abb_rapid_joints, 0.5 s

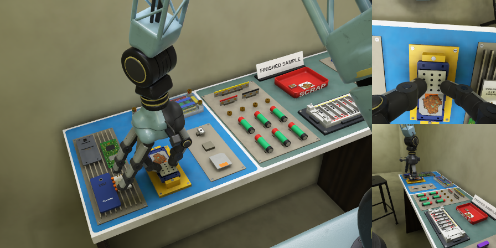R joints -4 39 10 121 -19 21 -61, 595 120 54, 0 0 -100, -1 100 0, 18, tips 0 -22 176, 30 114 166, 0 19 178, -30 111 167. Torso joints 549. Base. Camera -24 287 670, 73 -28 -62, -40 -91 -7
MoveAbsJ [-3.9,39.4,10.4,120.9,-19.0,21.0,-60.5], vmax, fine, tool0;
g_MoveTo 18.2;
Set_thumb [0.0,-22.3,175.7];
Set_index [30.3,114.0,166.0];
Set_middle [0.0,19.2,178.0];
Set_ring [-30.3,110.6,167.4];
Set_torso [549.4];
Set_base [0.0,0.0,0.0];

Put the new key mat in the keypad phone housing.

MoveAbsJ [-4.5,40.4,9.8,120.6,-19.1,20.2,-59.8], vmax, fine, tool0;
g_MoveTo 3.1;
Set_thumb [0.0,-19.8,174.8];
Set_index [30.3,116.8,163.4];
Set_middle [0.0,14.6,176.5];
Set_ring [-30.3,110.7,167.3];
Set_base [0.1,0.0,0.0];
